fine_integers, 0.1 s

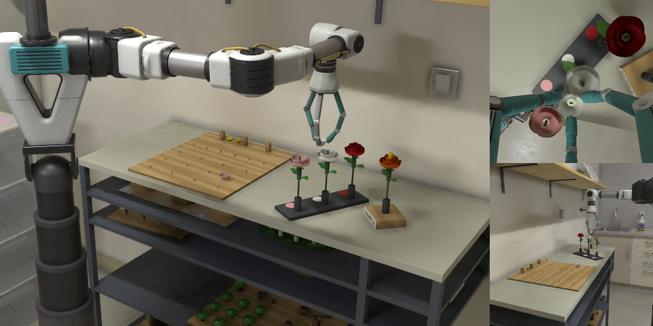R 21 -751 220, 0 0 -100, -88 -48 0, 29, tips 0 -21 199, 17 10 199, -19 11 199. Base. Camera -1778 -198 927, 91 -17 -39, -18 -98 1
2096,-75069,21962,27014,-16011,18,2876,0,-2119,19941,1695,986,19931,-1865,1076,19935,0,0,0

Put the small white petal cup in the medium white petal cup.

2141,-75342,21828,27009,-16013,11,2683,0,-2049,19929,1558,919,19904,-1830,1067,19918,9,-6,1
